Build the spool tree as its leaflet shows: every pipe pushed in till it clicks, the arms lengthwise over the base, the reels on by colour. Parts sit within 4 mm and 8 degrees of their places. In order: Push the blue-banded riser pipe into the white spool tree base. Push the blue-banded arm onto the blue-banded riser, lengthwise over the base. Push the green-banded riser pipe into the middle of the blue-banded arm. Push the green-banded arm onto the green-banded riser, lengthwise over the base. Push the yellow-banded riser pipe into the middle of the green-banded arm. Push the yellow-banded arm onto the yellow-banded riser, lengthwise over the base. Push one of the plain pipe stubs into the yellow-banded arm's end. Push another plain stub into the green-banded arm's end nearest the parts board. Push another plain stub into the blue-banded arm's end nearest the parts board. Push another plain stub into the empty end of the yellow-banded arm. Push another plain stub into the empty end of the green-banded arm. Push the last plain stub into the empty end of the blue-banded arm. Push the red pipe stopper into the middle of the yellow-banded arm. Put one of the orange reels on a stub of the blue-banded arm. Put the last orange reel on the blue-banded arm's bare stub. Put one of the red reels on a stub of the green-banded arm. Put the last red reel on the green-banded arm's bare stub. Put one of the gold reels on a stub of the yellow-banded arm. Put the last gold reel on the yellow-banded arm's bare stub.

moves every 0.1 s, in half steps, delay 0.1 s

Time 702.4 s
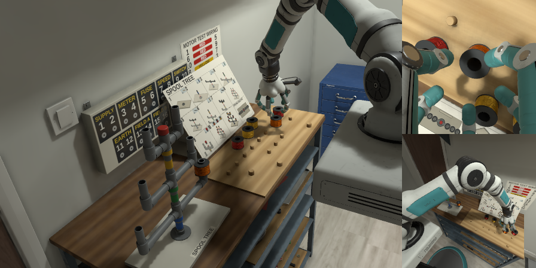C530 R560667581516595526410525463064t500460647i538488646m523532646r476533646l462488647e570538493

R506552503
R504550502
R503538500
R502524496
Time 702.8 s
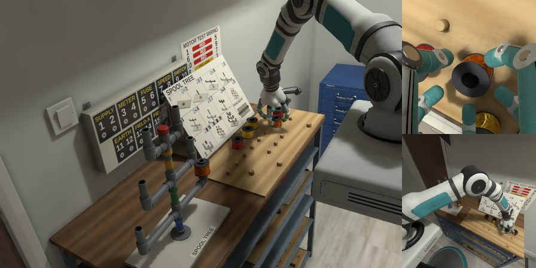C530 R561678582516595526410525463064t500460647i538488646m523532646r476533646l462488647e570546497

R500510497
hold
hold
hold
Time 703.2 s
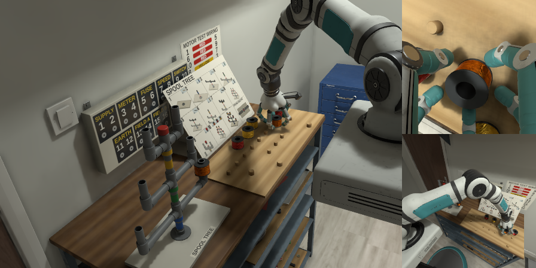C530 R561681582516595526410525463064t500460647i538488646m523532646r476533646l462488647e570548497

Rt500504500i497501500m498498500r502498500l504501500
Rt500505500i496501500m497496500r503496500l505502500
Rt500505500i496501500l505502500
Rt500505500i496501500m497496500r502496500l505502500
Rt500505500i496501500m497496500r502496500l505502500
Rt500505500i496501500m497496500r503497500l505502500
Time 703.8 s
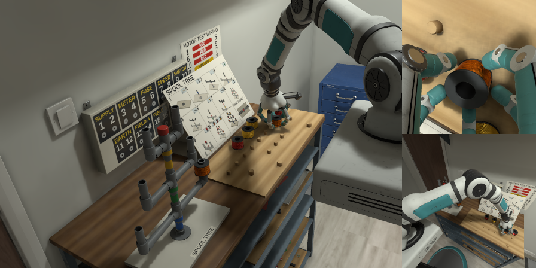C530 R561681582516595526410525463051t500467647i533490646m520527646r479528646l469490647e570548497

Rt500505500i496501500m497496500r503497500l506502500
Rt500499500i496501500m497496500r503497500l506502500
Rt500499499i496501500m500500499r502496500l501500499
Ri501500500m500500499r503496500
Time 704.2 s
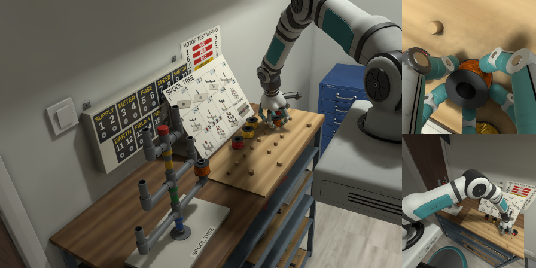C530 R561681582516595526410525463047t500467647i530490647m519526646r482524647l471491647e570548497

Rt500506499i497501499m497495498r502497499l507502497
Rt500510497i491503496m493490496r505494496l514505495
Rt500514495i484505493m490486493r508489493l519506492
Rm490486493r508488493
R500490497
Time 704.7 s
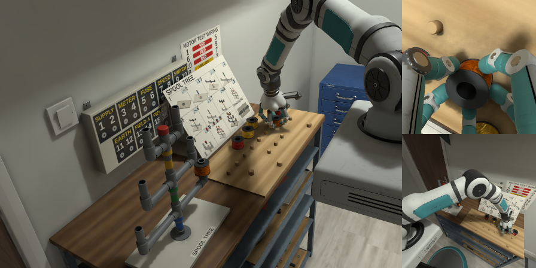C530 R561681582515595526410525463044t500470646i529491646m518525646r483523646l473492647e570548497

R500476497r508489494
R500458497
R499444493
R492438477
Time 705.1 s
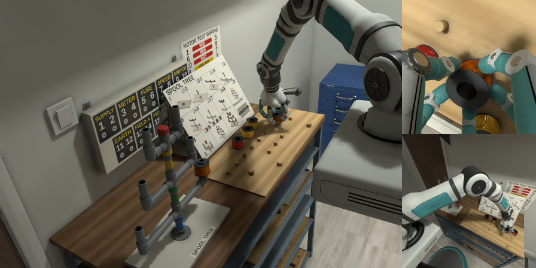C530 R561673581515595526410525463044t500470646i529491646m518525646r483524646l473492647e570542495

R483438456
R472448433
R464462413
R462472401
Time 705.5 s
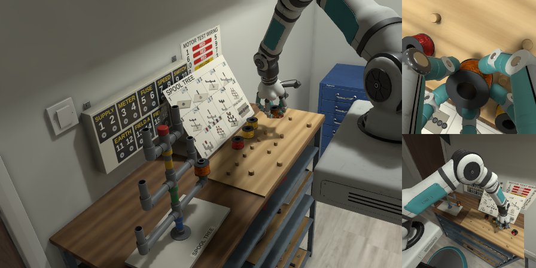C530 R554662565515595527410525463044t500470646i529491646m518525646r483524646l473492647e568527487

R462476398
R461476397
R459476398
R459478398
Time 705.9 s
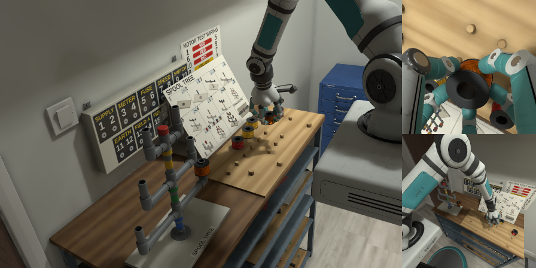C530 R546658546516595527410525463044t500470646i529491646m518525646r483524646l473492647e563515475

R459478398
R462476398
R462476398
R461478400i484504493m489487494r508489494l516504493
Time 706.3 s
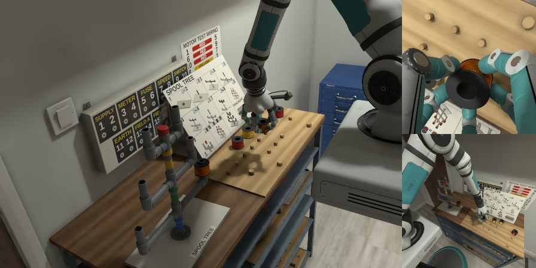C530 R537653524516595527410525463044t500470646i529491646m518525646r483524646l473492647e558507463

R461478400
R461478400
R461478400
R461478400
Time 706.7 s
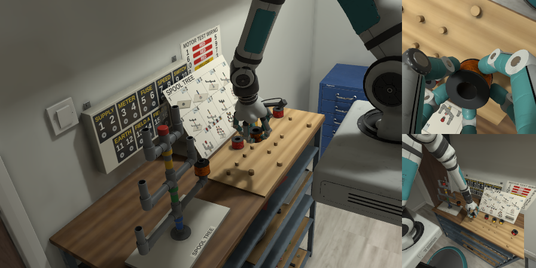C530 R528649502516595527410525463043t500470646i529491646m518525647r483524646l473492647e555500450

R461478400
R461478400
R459478401
R459478401
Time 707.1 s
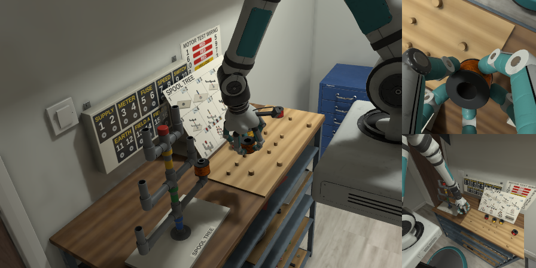C530 R519644480516595527410525463043t500470646i529491646m518525647r483524646l473492647e554496437

R461478400
R459478401
R459478401
R456478404
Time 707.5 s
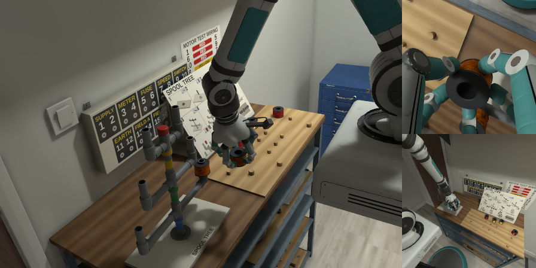C530 R509639455516595527410525463043t500470646i529491646m518525647r483524646l473492647e553494426

R455480402
R453480404
R451480404
R451482404
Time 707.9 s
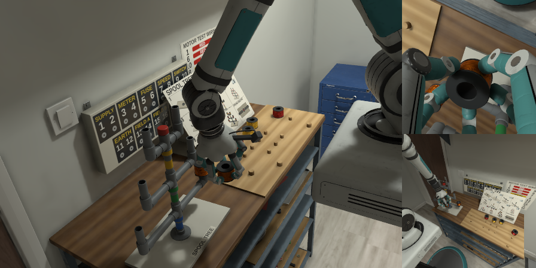C530 R499635436516595527410525463044t500470646i529491646m518525647r483524646l473492647e551494417

R451484404
R448484404
R446484405
R443484408
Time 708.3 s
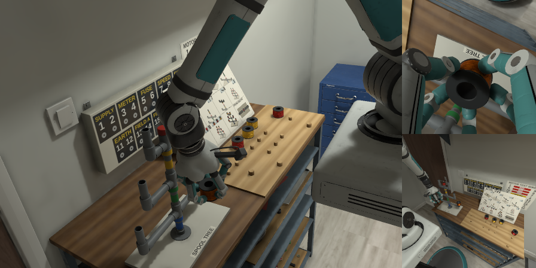C530 R488632415516595527410525463044t500470646i529491646m518525647r483524646l473492647e546497408

R440486411
R432486419
R418488434
R407490456t500511496m489486493r509489494l516504494
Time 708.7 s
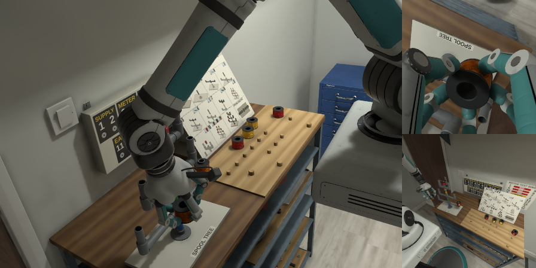C530 R472630397516595527410525463044t500470646i529491646m518525647r483524646l473492647e538504401

R399492477
R400492493
R409494506
R427496513
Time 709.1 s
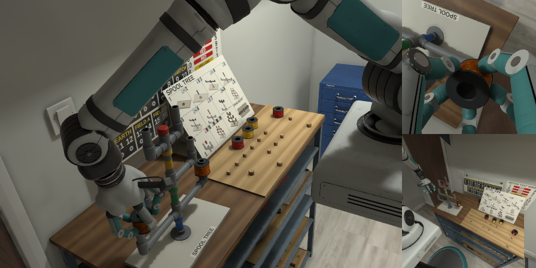C530 R450629394516595526410525463044t500470647i529491646m518525647r483524646l473492647e526517399

R450498511
R474496508
R493496504
hold
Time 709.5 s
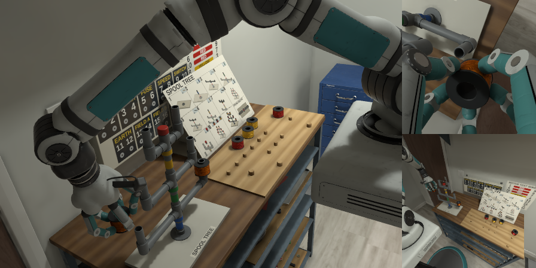C530 R442629396516595526410525463044t500470647i529491646m518525647r483524646l473492647e521522399

hold
hold
hold
R506496503
hold
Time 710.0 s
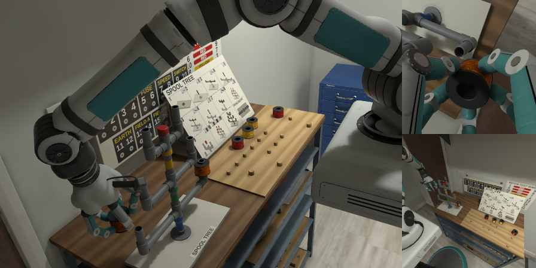C530 R442629396516595526410525463044t500470647i529491646m518525647r483524646l473492647e522522399

hold
hold
R508502509
R515510519500502500500
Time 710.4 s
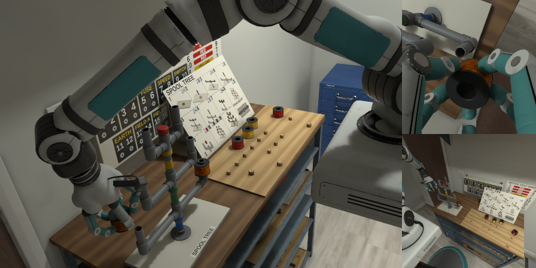C530 R443629397516595526410525463044t500470647i529491646m518525647r483524646l473492647e522521400

R520518530497504500500
R524526538496504501500
R522532535497504503500
R516532523
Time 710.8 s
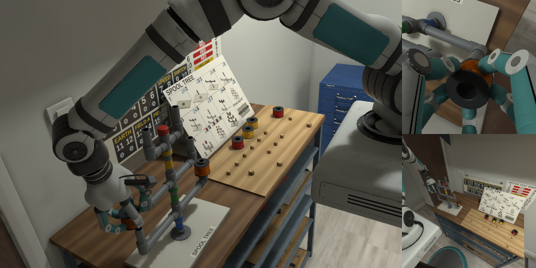C530 R447635404516596524409523465044t500470647i529491646m518525647r483524646l473492647e522520403

R510526510
R506522503
R503518500
R503512500
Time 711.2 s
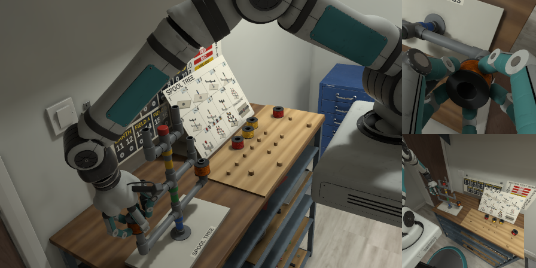C530 R448641405516596524409523466044t500470647i529491646m518525647r483524646l473492647e521522404

R504506502
hold
hold
hold
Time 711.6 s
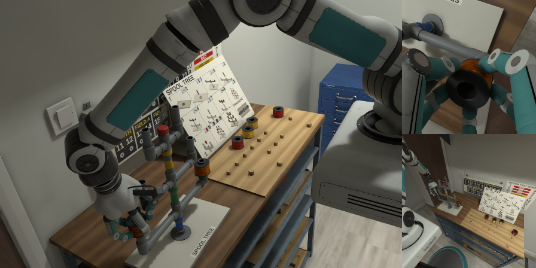C530 R448643405516596524409523466044t500470647i529491646m518525647r484524646l473492647e520522403

R504510502
R504524502
R501534501
R501534501t501510496i483504492m488487492r509490494l515503493
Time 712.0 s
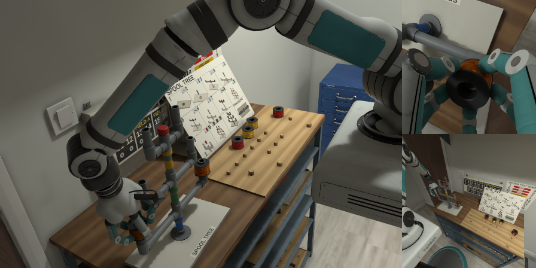C530 R448647405516596524409523466044t500471647i529491646m518525647r484524646l473492647e518525403

R504524502
R504514502
hold
hold
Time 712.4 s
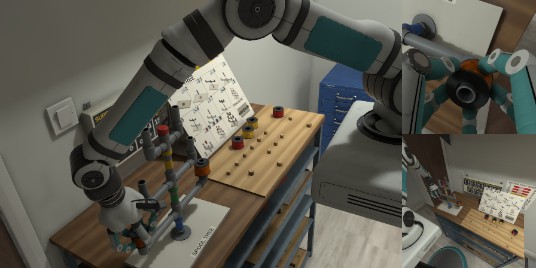C530 R448651405516596524409523466044t500470647i528491646m518525646r484524646l473492647e517527403

hold
R504500502t500506498i490502496m493493497r505494497l509502497
Rt500501500i499500500m499499500r501499500l501500500
Rt500499500i501500500m500501500r500501500l499500500
Rr500501500
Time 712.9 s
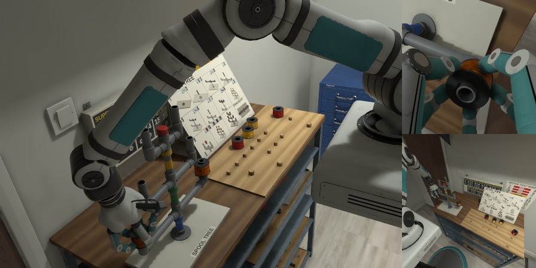C530 R448651405515596524409523466047t500469647i530491646m519526647r483525646l472492647e517527403

Rt500499500m500500499r499501500l499500500
Rt500499500i500499500m500501500
Rt500495500i504498500m502503500r497503500l496498500
Ri505498500m503504500r497504500l494497500
Ri505498500m503504500r497503500
Ri502499500m501501500l497499499
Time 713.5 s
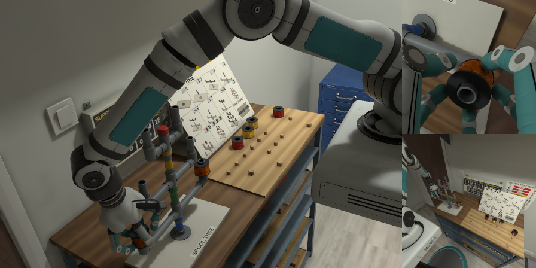C530 R448652405516596524409523466057t500464647i535489646m522530647r479529646l466489647e517527403

Ri499500500m499499500
hold
hold
R503482500t500497500i503499500m501502500r498503500l497499500
R503464500t500496500i504499500m502503500l496499500
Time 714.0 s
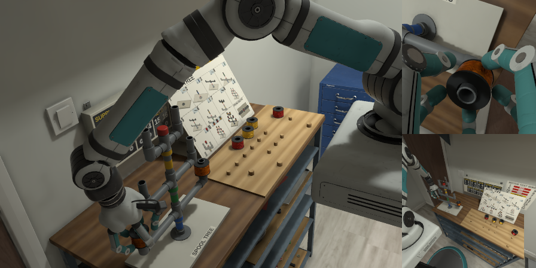C530 R448651405516596524409523466057t500463647i534489646m521529647r479530646l466489646e517527403

R503442500r498503500
R503430494l498499500
R505438479
R510456463497500500500
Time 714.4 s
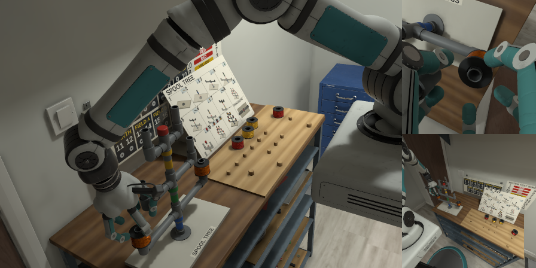C530 R448637402515596523409523465064t500460647i538488646m523532647r477532647l462488646e522520403

R524474453
R544486453497502500500
R575494463496502501500
R597496475494502503500
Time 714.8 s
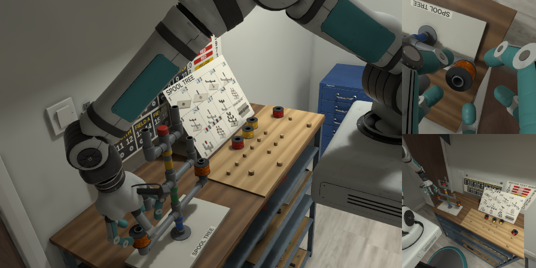C530 R457635393515597521409522466064t500460647i538488646m523532647r477532647l462488646e528513400

R609496493493502501500
R611498513493502501500
R605502536491502503500
R596504555490502501500
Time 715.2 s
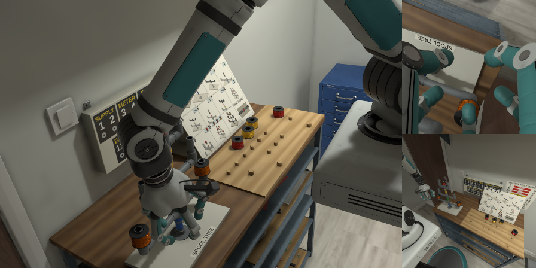C530 R480635395513598516408518466064t500460647i538488646m523532647r477532647l462488646e542501403

R587504572490502501500
R580506582491502503500
R571506587491504503500
R565506592492504500500
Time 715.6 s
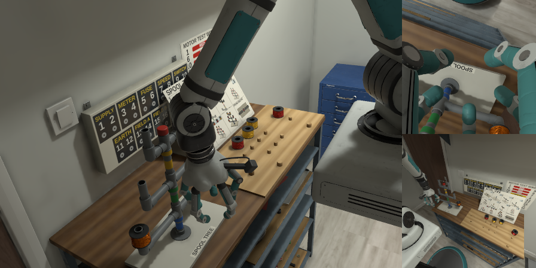C530 R499637415511599507407513467064t500460647i538488646m523532647r477532647l462488646e553493412

R561506597492502500500
R557508598491502503500
R552508599490502504500
R551510601491502503500
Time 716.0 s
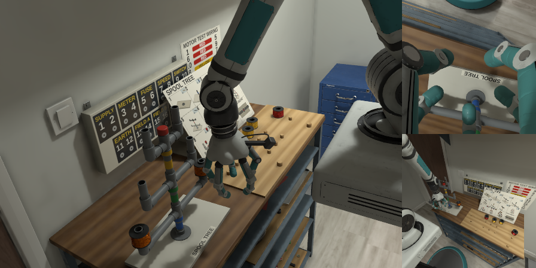C530 R510638434509600500406509467064t500460647i538488646m523532647r477532647l462488646e559491422

R544512605491504503500
R536514606491504503500
R529516607491502503500
R522518608491502503500
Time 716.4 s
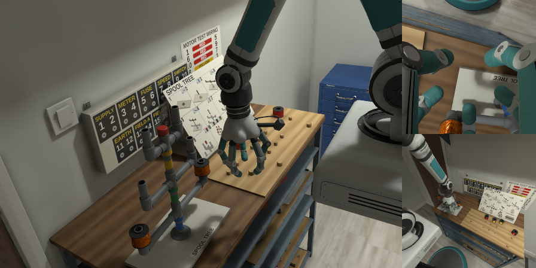C530 R518642459506599491405503469064t500460647i538488646m523532647r477532647l462488646e560493434

R518520609491502503500
R514522611491502503500
R509522612491502503500
R505524611494504503500
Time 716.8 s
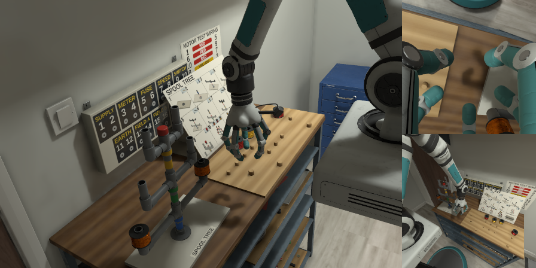C530 R521647480504599484404499471064t500460647i538488646m523532647r477532647l462488646e557500451

R502524610494504503500
R500524608491502503500
R498526609491502503500
R497526607494502503500
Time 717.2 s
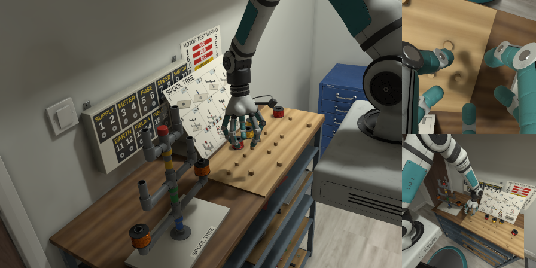C530 R520653508502597476404495473064t500460647i538488646m523532647r477532647l462488646e556511467

R497526607494502503500
R497524607494502503500
R497526607494502503500
R497526605496502501500
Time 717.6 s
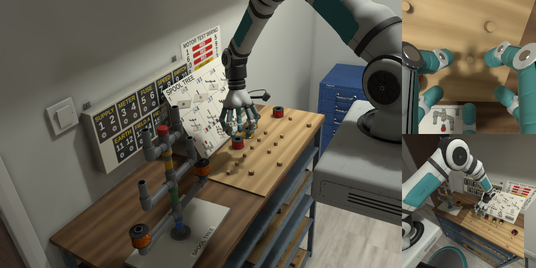C530 R519658529500596471404492474064t500460647i538488646m523532647r477532647l462488646e555528482

R497524596497502503500
R497520588497502503500
R498514565
R499508540
